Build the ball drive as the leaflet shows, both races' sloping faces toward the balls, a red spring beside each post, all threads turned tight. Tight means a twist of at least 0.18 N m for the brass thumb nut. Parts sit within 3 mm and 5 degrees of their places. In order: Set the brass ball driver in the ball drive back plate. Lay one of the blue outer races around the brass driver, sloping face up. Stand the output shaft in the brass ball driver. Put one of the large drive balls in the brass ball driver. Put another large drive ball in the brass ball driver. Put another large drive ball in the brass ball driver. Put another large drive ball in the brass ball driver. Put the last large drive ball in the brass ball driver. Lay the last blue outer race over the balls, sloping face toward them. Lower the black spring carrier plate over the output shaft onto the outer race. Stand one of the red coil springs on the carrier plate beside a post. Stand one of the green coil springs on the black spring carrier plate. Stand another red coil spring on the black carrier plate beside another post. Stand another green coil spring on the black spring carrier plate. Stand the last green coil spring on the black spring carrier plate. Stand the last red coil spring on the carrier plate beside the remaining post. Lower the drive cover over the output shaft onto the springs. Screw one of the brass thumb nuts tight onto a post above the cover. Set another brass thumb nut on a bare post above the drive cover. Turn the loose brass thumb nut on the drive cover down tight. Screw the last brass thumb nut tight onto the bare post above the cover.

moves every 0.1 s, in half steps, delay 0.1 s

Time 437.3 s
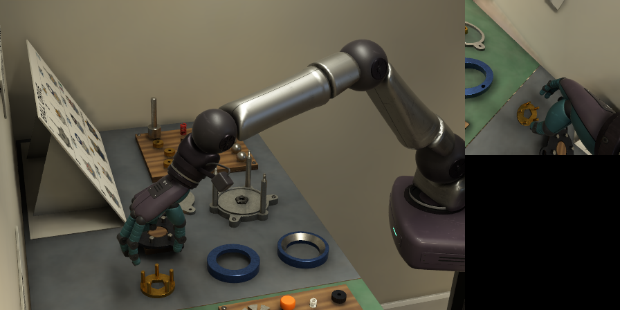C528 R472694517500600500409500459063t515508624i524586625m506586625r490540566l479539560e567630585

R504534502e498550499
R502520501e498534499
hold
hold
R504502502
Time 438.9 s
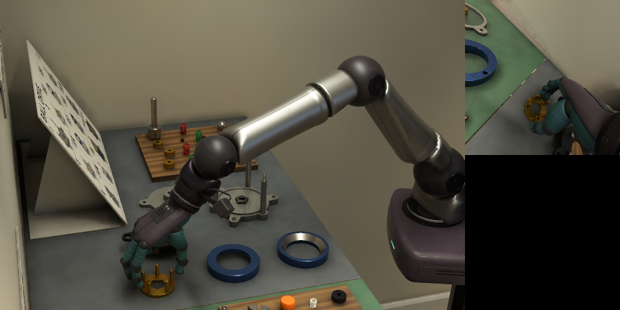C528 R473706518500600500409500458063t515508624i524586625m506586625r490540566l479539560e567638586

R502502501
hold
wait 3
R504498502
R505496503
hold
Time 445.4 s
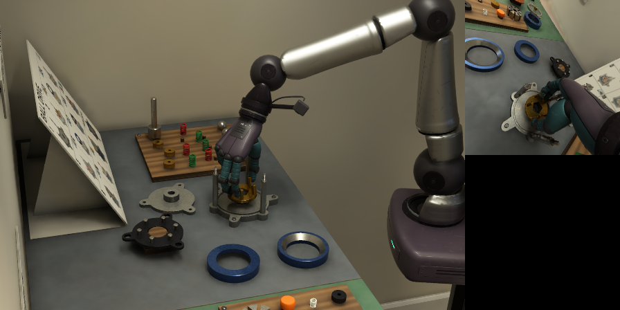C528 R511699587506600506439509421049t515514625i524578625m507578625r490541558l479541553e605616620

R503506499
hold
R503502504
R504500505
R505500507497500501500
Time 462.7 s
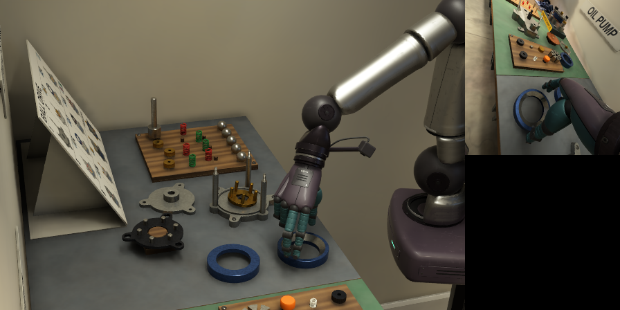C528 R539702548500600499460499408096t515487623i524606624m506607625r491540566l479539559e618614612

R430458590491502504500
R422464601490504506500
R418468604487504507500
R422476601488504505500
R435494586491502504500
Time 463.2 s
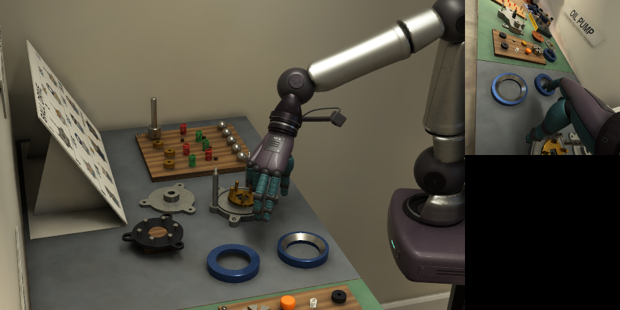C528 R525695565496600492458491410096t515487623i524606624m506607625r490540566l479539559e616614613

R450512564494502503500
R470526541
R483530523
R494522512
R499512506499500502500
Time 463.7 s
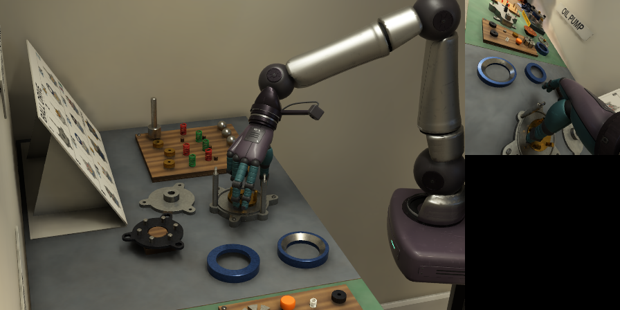C528 R516698576495599488457487410096t515487623i524606624m506607625r491540566l479539559e607616619

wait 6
R503498499
hold
hold
hold
hold
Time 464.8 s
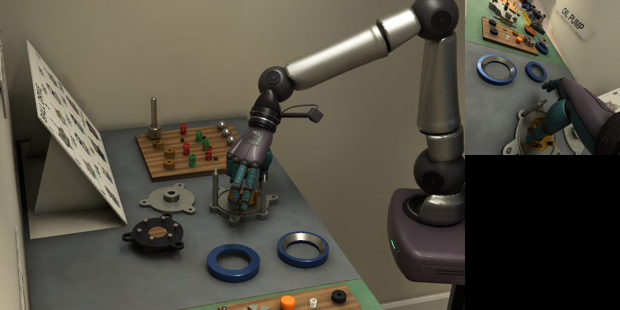C528 R516699576494599488458486410096t515487623i524606624m506607625r490540566l479539559e607616619

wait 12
R503510499e494502511
R502520496498502499500
R502526496
R501526498
R503522499
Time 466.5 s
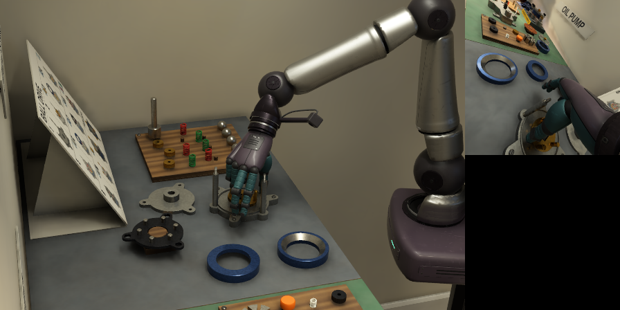C528 R516702575494599487457486411096t515487623i524606624m506607625r491540566l479539559e606616621

R502518501
R500512500
R496506500
R496502500
R493500501
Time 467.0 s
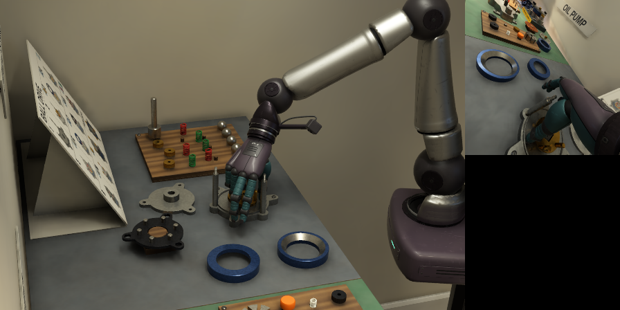C528 R515705575494599487457486411096t515487623i524606624m506607625r490540566l479539559e603617622

hold
R496498500
R497498501t500501500
R497498501
R502498501
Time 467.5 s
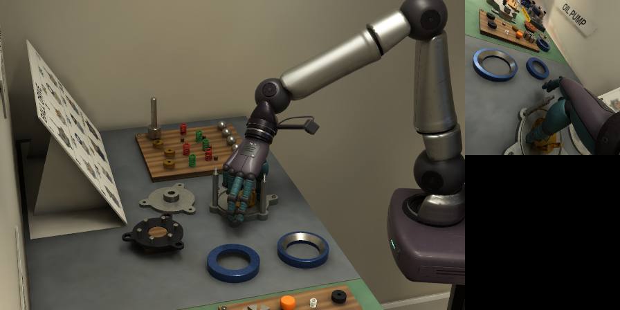C528 R514705575494599487457486411096t516487623i524606624m506607625r490540566l479539559e603617623

R506494501
R508490502t499501500
R510486503
R508488502t499500500
hold
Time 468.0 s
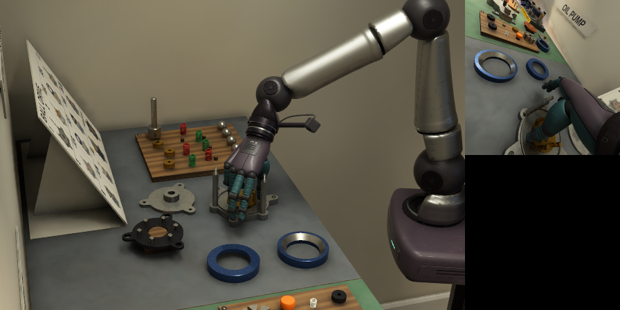C528 R515704575494599487457486411096t515489623i524606624m506607625r491540566l479539559e604617622

hold
hold
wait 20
R506478497
R515460488502500501500
R533452468504498500500
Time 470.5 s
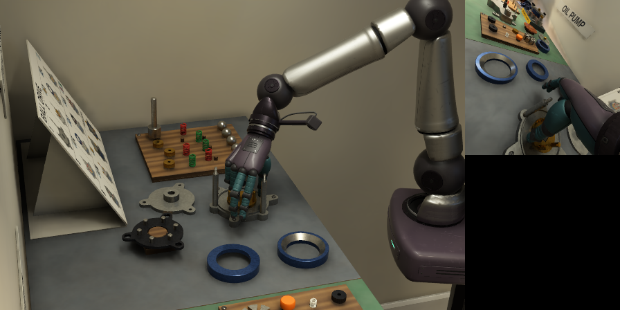C528 R516702575494599487457486411096t515488623i524606624m506607625r490540566l479539559e605616621

R552458444508498497500
R570474422509496496500
R582488408512496495500
R589498400512496495500
R589504400512496495500
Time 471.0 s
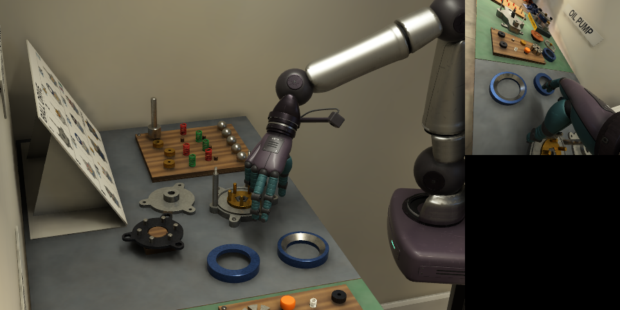C528 R529696559497600494459493409096t515488623i524606624m506607625r491540566l479539559e617614613

R577514414511496497500
R561524435508498497500
R539532460505498498500
R523532478
R512524490501500498500
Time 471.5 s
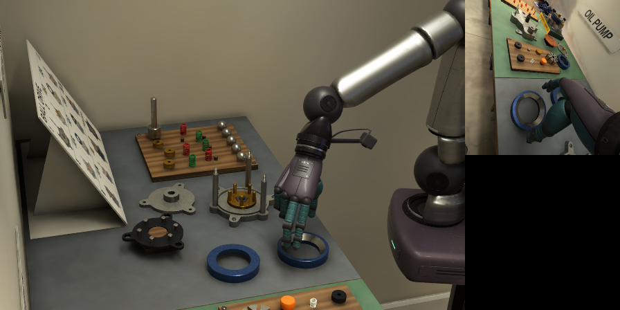C528 R540700547499600500460499408096t515488623i524606624m506607625r491540566l479539559e621614611

hold
R503504499
hold
hold
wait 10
R501512503
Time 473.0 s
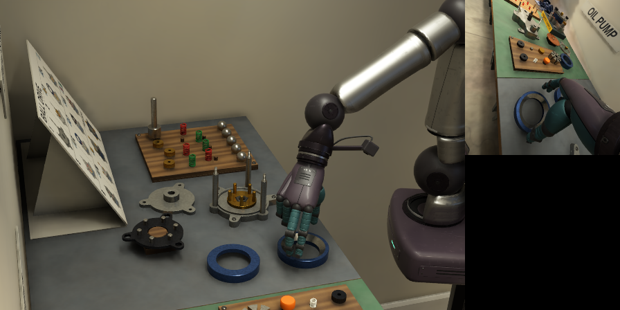C528 R541702546499600500460500408096t515488623i524606624m506607625r490540566l479539559e619614611

R501526503
R501534503
R501534503
R501528503
R501520503
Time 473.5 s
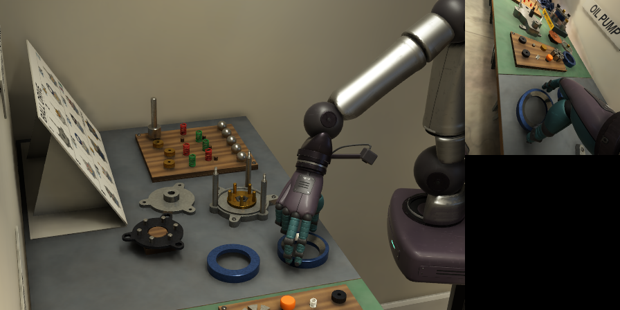C528 R540708546499600500460500408096t515488623i524606624m506607625r490540566l479539559e615614613

R501512503
hold
hold
R502500501
hold
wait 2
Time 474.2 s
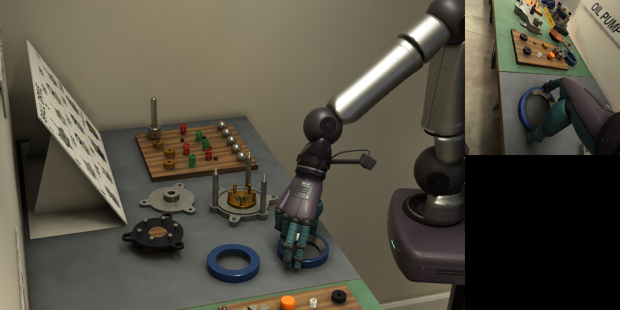C528 R541710546499600500460500408096t515488623i524606624m506607625r491540566l479539559e614614613

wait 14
Rt500511501i500491501m500491500
Rt500511501m500487500
Rt501505502i500494501
Rt500514503i499493502m500497501l500500499
Rt501531503i499485504m500490502r500500498l500500498
Rt502548500i499479504m500484501r500500497l500500497
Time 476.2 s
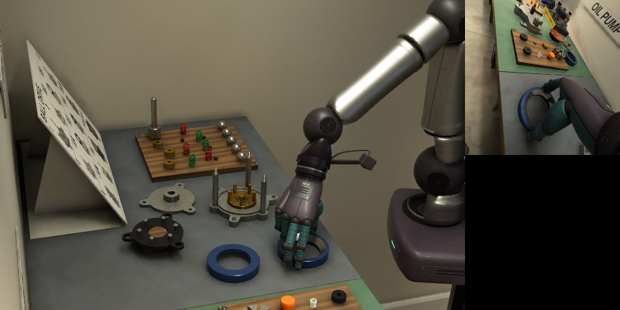C528 R541710546500600500460500408096t515490623i524601625m506601625r491540566l479539559e614614613

R501498503t502547499i499477503m500481500
R501492503t502545499i498475503m500480500r500500497l501500497
R501482503t502543499m500479500r500500497
R499470502l501501498
R498458504r500500497l500500498
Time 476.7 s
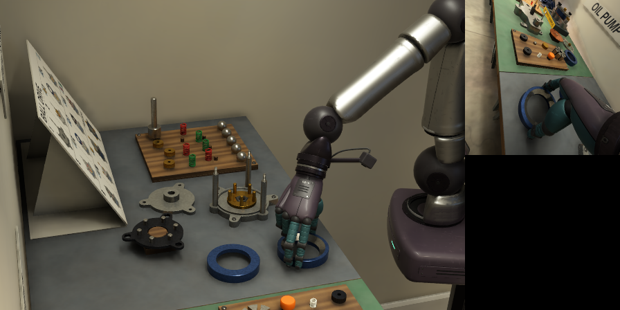C528 R541709547500600500460500408094t515494624i524603625m506602626r491540561l479539555e615614613

R499444506
R494430511r499501497l500500498
R488412519498504499500
R481400533498506499500
R466394552500510500500r500501499l500501499
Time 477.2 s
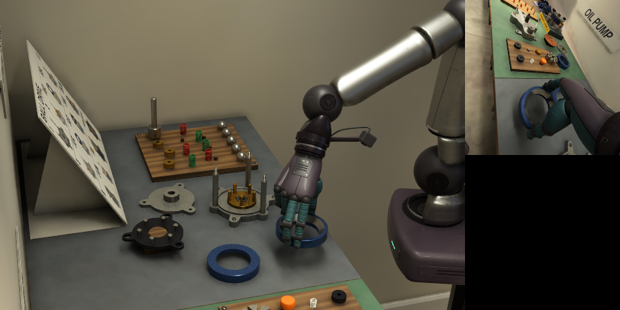C528 R539696548500600500459500409094t515493624i524603625m506602626r490540558l479540552e621614611

R453398572500512500500
R439416590500516500500
R429436605500518500500t501544499r500501499l500501499
R423456613500520500500
R421468617500520500500
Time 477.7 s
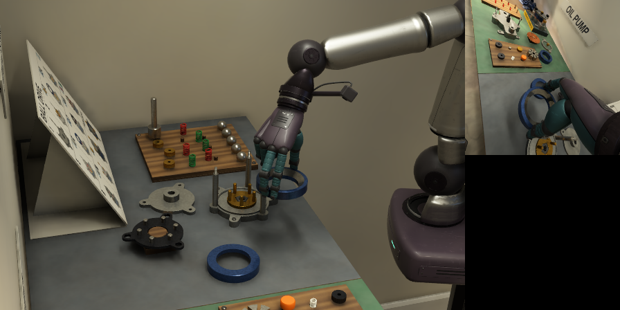C528 R528680564500600499450499413094t515493624i524603625m506602626r490541557l478541551e624614609

R424478611500520500500r499502499
R431484602500518500500
R445496584500516500500
R460506563500512500500
R477516540
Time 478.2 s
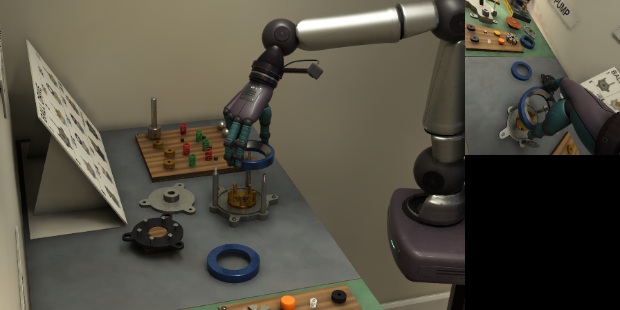C528 R514677584500600499440499420094t514494624i524603625m506602626r490543556l478542551e615614614

R489518521
R495514509
hold
hold
Rt503543499i497474503
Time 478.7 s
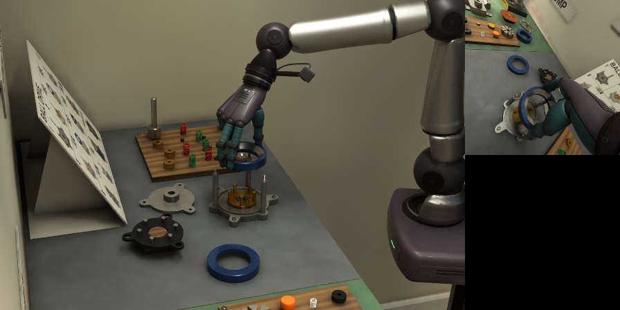C528 R511680587500600499438500421094t514494624i524603625m506602626r490543556l478542551e612615616

hold
hold
R505502503503500499500
R507508504504500497500
R508522502
R505534503502500496500
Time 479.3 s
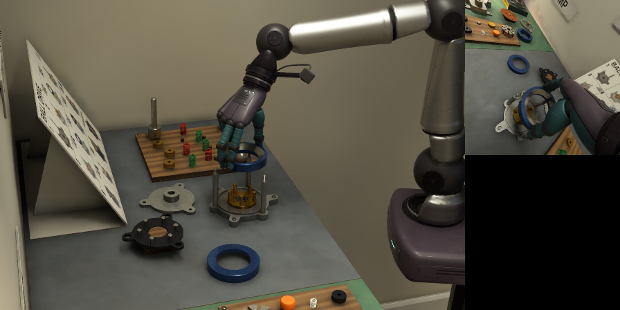C528 R511681587501600500438501421094t515493624i524603625m506602626r490543556l478542551e612615616

R504546502501500498500
R502554501
R502558501
R502558501
R502552501e482504518
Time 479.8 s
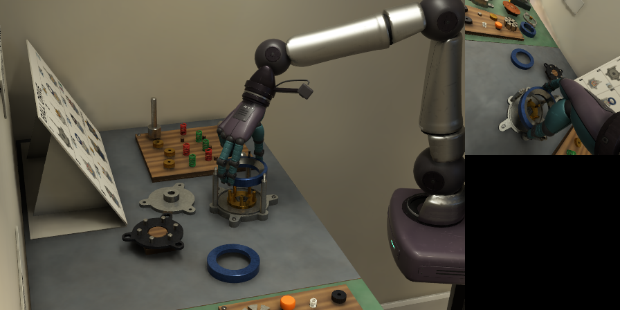C528 R512691587502600501438502422094t515493624i524603625m506602626r490543556l478542551e610615617

R502546501
R504540502
R504536502
R504528502
R502520501
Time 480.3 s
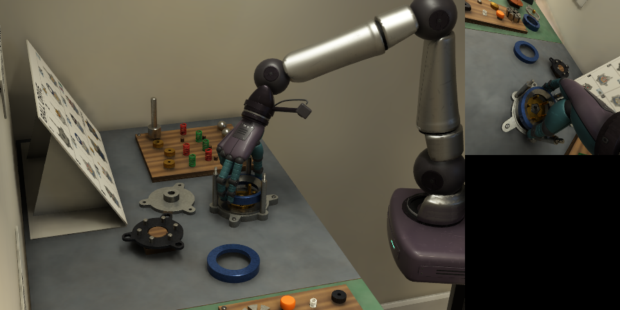C528 R512702588502600501438502421094t515493624i524603625m506602626r490543556l478542551e606616620

R502516501
R502512501
R502510501t501543499m501480500
hold
hold
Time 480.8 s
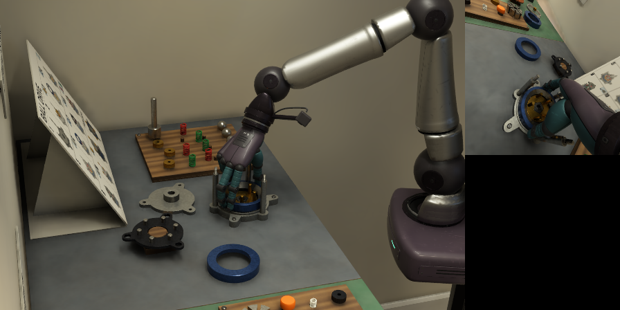C528 R512705588502600501438502421094t515493624i524602625m506602626r490543556l478542551e605616621

hold
R502496501500500500500
hold
hold
hold
R502496501500500500500
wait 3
R502498501t501531502i498482503m501486500
Rt500509501i500495501m500496500
Rt500499500i500501500m500501500
Rt500497500i500502500m500503500
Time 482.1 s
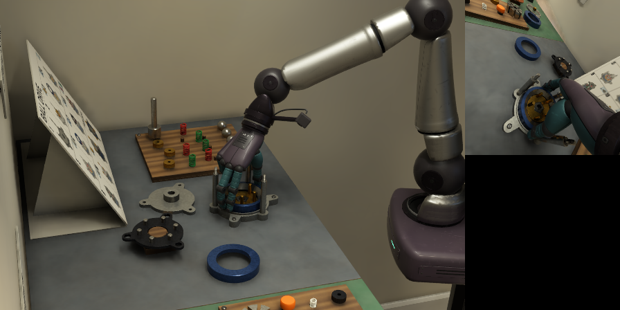C528 R512706588501600501438501421096t514492623i524603625m506603625r490543556l478542551e605616621

Rt500496499i500504499
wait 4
Ri499502499
hold
hold
hold
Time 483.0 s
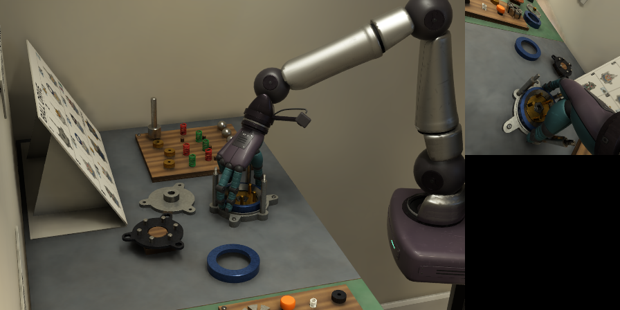C528 R512705587501600501438501421096t514488622i523606624m506605626r490543556l478542551e605616621

Ri500503499
hold
hold
Ri501500500r500499501l500499501
Ri500499500
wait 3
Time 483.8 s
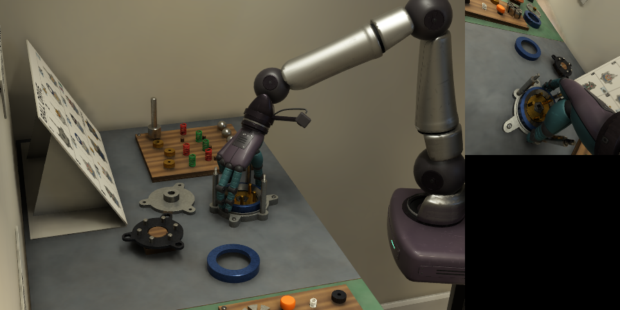C528 R512705588501600501438501421096t514488622i524607623m506605626r490542557l478541552e605616621

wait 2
Ri500499501m500501500r500499502l501499503
Rr500499506
Rr500499506
Rr500499503l501499505
Rr500500502
Rr500500502
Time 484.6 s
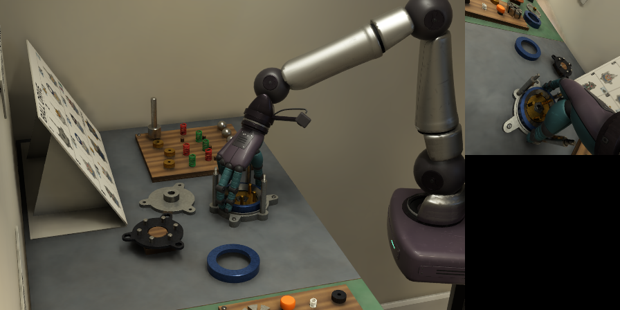C528 R512705588501600501438501421096t514488622i524607624m506606626r490540562l479539557e605616621

Rr500500502
Rr500500502
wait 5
R504496502
R504488502501500498500
R504474502
R503458499
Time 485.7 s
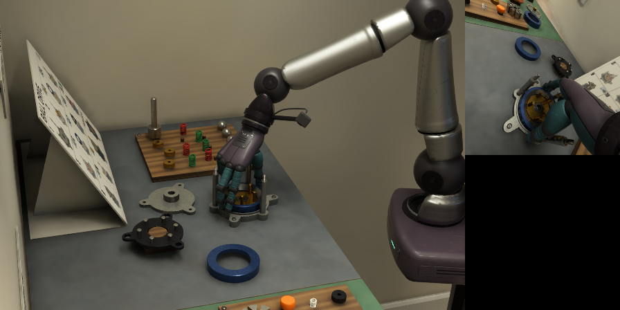C528 R512705588502600501438502421096t514488622i524607624m506606626r490540565l479539559e605616621

R503448499
R503458499t501500500
Rr500500501l500500501
hold
hold
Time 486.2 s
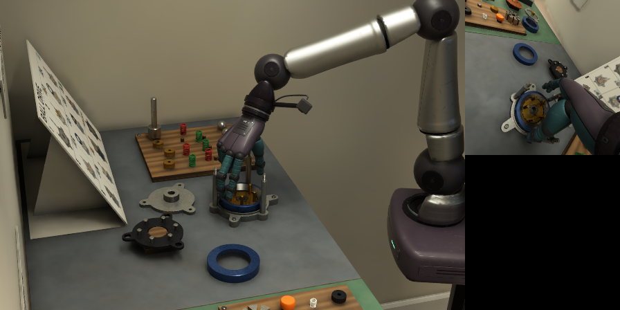C528 R512698587502600501438502421096t515488623i524606624m506606626r490540565l479539559e608616619

hold
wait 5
R502476501t500518502i500489502m500490500
R501450503t500519502i500488501m500489500
R499418506i500487501m500489500
R494400515500504500500t500512500i500490500m500489500
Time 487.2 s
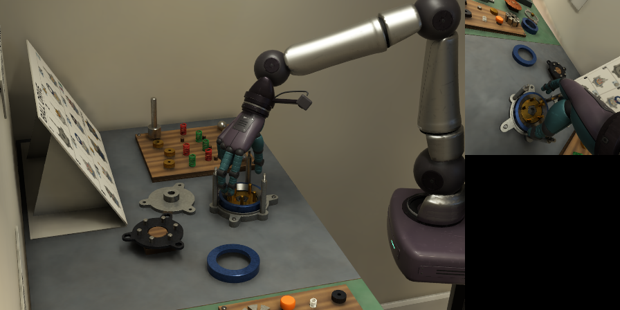C528 R512694587502600501438502421082t515500624i523597626m506598626r490540566l479539560e609615619

R477394535500510500500t499513500i500489500m500488500
R459400562500518500500t499513500i500490500m500488500
R438424587499524502500t500511500i500490500m500488500
R424450607499530502500t500508500i500489500m500488500
R416474617499532502500t500502500i500489500m500489500
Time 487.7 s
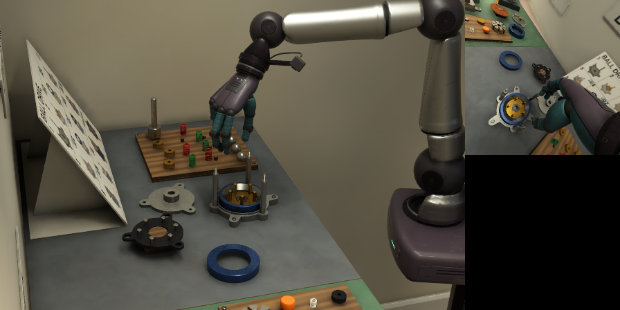C528 R506675595502600501432502427048t515519625i523582626m506581626r490540566l479539560e609615619

R414488622502534501500t500502500i500494500m500494500
R414494622501534503500m500499499
R414496622501534503500t501506499i500497499m500498499r500500499l500501499
R414498622501534503500t500501499r500499500
R414498622501534503500t500505499i500495499m500496499r500500499
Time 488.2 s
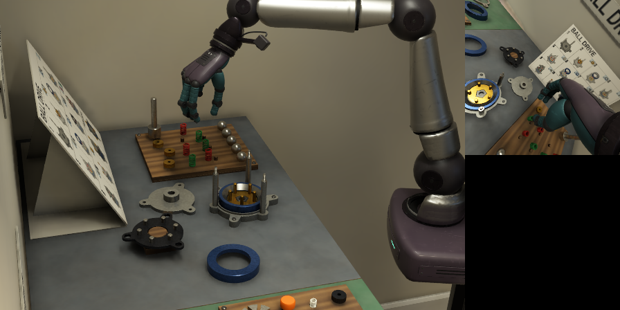C528 R488672619501600500417501444033t515523624i523572626m506572625r490540566l478539560e596619627

R414498622499534502500t500498500i500500501m500500501r500500501l501500501
R414498622499534502500i500501501
R414498622501534503500
R416500617501534503500
R427508600501530503500
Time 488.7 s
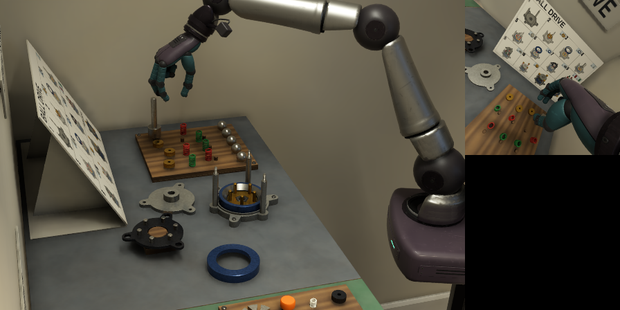C528 R468672646500600500406500467031t515524624i523570626m506570626r490540566l479539560e576631637

R442518580502524501500
R463528553
R480532530502508501500
R493524514
hold
